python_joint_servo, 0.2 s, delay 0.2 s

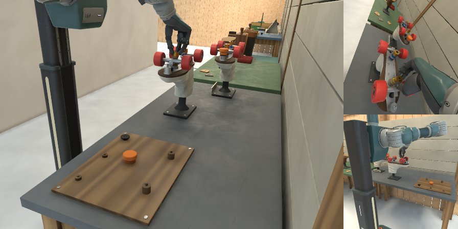R joints 105 44 -108 115 90 -42 10, 479 -3 1036, 0 0 -100, 46 89 0, 14, tips 14 32 124, 23 62 125, 3 61 124, -10 40 61, -21 39 55. Torso joints 734. Base. Camera 814 -921 1199, -32 86 -40, 93 36 5
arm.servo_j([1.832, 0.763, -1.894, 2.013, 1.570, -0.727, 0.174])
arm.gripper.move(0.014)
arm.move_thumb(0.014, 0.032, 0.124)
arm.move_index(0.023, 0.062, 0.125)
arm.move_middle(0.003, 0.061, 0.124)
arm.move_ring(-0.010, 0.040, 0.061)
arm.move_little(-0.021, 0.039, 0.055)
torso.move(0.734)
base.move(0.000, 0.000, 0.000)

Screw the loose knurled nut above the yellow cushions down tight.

arm.servo_j([1.819, 0.691, -1.853, 2.162, 1.045, -1.064, 1.216])
arm.gripper.move(0.000)
arm.move_thumb(0.018, 0.052, 0.117)
arm.move_index(0.022, 0.049, 0.122)
arm.move_middle(0.006, 0.052, 0.121)
arm.move_ring(-0.010, 0.041, 0.057)
arm.move_little(-0.021, 0.040, 0.052)
